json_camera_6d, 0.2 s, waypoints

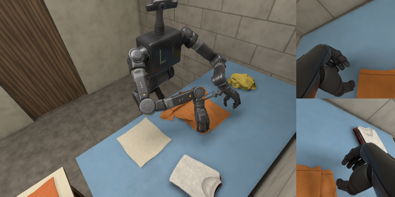R 337 175 991, 9 74 66, 14 65 -75, 34, tips 15 22 124, 21 71 125, 4 71 125, -12 71 122, -28 74 109. L 558 49 1092, 12 73 68, -91 -19 37, 34, tips 15 -22 124, 21 -70 126, 4 -71 125, -13 -71 122, -28 -74 109. Base. Camera 1712, -9 -72 -69
{"right": {"position": [0.337, 0.175, 0.991], "rotation": [0.986, -0.163, 0.045, 0.141, 0.648, -0.748], "gripper": 0.034, "thumb": [0.015, 0.022, 0.124], "index": [0.021, 0.071, 0.125], "middle": [0.004, 0.071, 0.125], "ring": [-0.012, 0.071, 0.122], "little": [-0.028, 0.074, 0.109]}, "left": {"position": [0.558, 0.049, 1.092], "rotation": [-0.391, 0.662, -0.639, -0.912, -0.186, 0.366], "gripper": 0.034, "thumb": [0.015, -0.022, 0.124], "index": [0.021, -0.070, 0.126], "middle": [0.004, -0.071, 0.125], "ring": [-0.013, -0.071, 0.122], "little": [-0.028, -0.074, 0.109]}, "base": [0.000, 0.000, 0.000]}

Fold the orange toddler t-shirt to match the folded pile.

{"right": {"position": [0.340, 0.183, 1.002], "rotation": [0.974, -0.209, 0.089, 0.205, 0.636, -0.744], "gripper": 0.026, "thumb": [0.015, 0.027, 0.123], "index": [0.021, 0.069, 0.125], "middle": [0.004, 0.069, 0.125], "ring": [-0.012, 0.070, 0.122], "little": [-0.028, 0.072, 0.109]}, "left": {"position": [0.555, 0.062, 1.098], "rotation": [-0.451, 0.647, -0.615, -0.884, -0.229, 0.407], "gripper": 0.025, "thumb": [0.015, -0.027, 0.123], "index": [0.021, -0.068, 0.125], "middle": [0.004, -0.070, 0.124], "ring": [-0.013, -0.070, 0.122], "little": [-0.028, -0.072, 0.109]}, "base": [0.000, 0.000, 0.000]}
